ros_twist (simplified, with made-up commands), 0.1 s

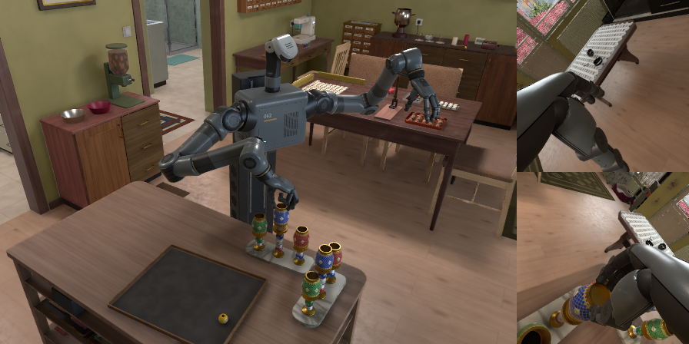R 468 -203 238, 0 0 -100, 50 87 0, 32, tips 17 22 123, 26 72 124, 6 70 124, -14 42 56. L 423 462 449, 0 0 -100, -100 0 0, 96, tips 17 13 122, 29 -106 123, 6 -107 125, -18 -107 121. Camera 1442 -857 1020, -76 43 -49, 49 87 2

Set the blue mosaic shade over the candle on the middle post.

right_twist: {linear: {x: -0.001, y: -0.001, z: -0.024}, angular: {x: 0.00, y: 0.00, z: 0.00}}
right_gripper: {position: 0.018}
right_thumb: {thumb_x: 0.000, thumb_y: 0.000, thumb_z: 0.000}
right_index: {index_x: 0.000, index_y: 0.000, index_z: 0.000}
right_middle: {middle_x: 0.000, middle_y: 0.000, middle_z: 0.000}
right_ring: {ring_x: 0.000, ring_y: 0.000, ring_z: 0.000}
left_twist: {linear: {x: 0.000, y: 0.000, z: 0.000}, angular: {x: 0.00, y: 0.00, z: 0.00}}
left_gripper: {position: 0.096}
left_thumb: {thumb_x: 0.000, thumb_y: 0.000, thumb_z: 0.000}
left_index: {index_x: 0.000, index_y: 0.000, index_z: 0.000}
left_middle: {middle_x: 0.000, middle_y: 0.000, middle_z: 0.000}
left_ring: {ring_x: 0.000, ring_y: 0.000, ring_z: 0.000}
